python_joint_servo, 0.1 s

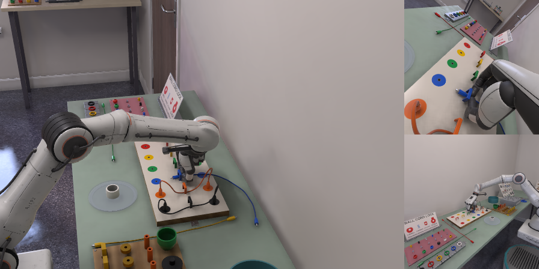R joints -18 34 77 20 74 -110, 637 327 21, 0 0 -100, 0 100 0, 0, tips 23 56 155, 26 76 157, 9 64 91, -14 60 82, -31 58 74. Torso joints 333. Base. Camera 309 -915 1002, 25 81 -53, 96 -27 4
arm.servo_j([-0.311, 0.592, 1.349, 0.349, 1.283, -1.916])
arm.gripper.move(0.000)
arm.move_thumb(0.023, 0.056, 0.155)
arm.move_index(0.026, 0.076, 0.157)
arm.move_middle(0.009, 0.064, 0.091)
arm.move_ring(-0.014, 0.060, 0.082)
arm.move_little(-0.031, 0.058, 0.074)
torso.move(0.333)
base.move(0.000, 0.000, 0.000)

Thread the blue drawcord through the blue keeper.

arm.gripper.move(0.006)
arm.move_thumb(0.024, 0.045, 0.155)
arm.move_index(0.025, 0.088, 0.157)
arm.move_middle(0.008, 0.062, 0.103)
arm.move_ring(-0.014, 0.058, 0.089)
arm.move_little(-0.031, 0.056, 0.080)
base.move(0.000, 0.000, 0.001)
